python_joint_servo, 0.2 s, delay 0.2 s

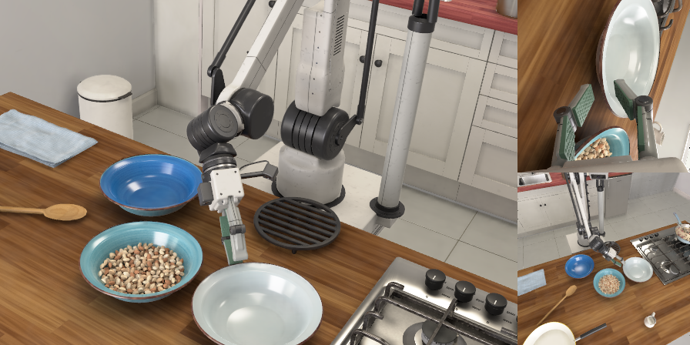R joints 2 2 132 44 62 26, 572 130 64, 50 59 -64, 41 49 77, 30. Torso joints 179. Base. Camera 1388 636 834, -74 -43 -52, -53 85 6
arm.servo_j([0.040, 0.031, 2.310, 0.765, 1.079, 0.455])
arm.gripper.move(0.030)
torso.move(0.179)
base.move(0.000, 0.000, 0.000)

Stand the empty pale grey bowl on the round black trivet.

arm.servo_j([-0.019, 0.130, 2.397, 0.740, 1.039, 0.504])
